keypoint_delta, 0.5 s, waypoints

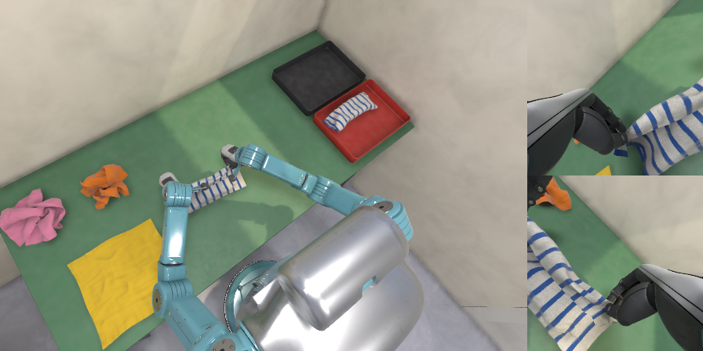R 7 1036 484, 4 100 -5, -62 6 78, 0, tips 16 41 122, 21 55 124, 4 55 124. L -182 1022 361, 4 100 -5, 62 -7 -78, 0, tips 15 -32 123, 21 -44 123, 4 -44 124. Base. Camera 1939, 12 91 39, 99 -13 0

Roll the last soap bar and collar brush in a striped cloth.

R482529526505498493505500493t500502499i500498499m500500500 L477537528508498491503500498t500495499i500503499m500500500 B500500500
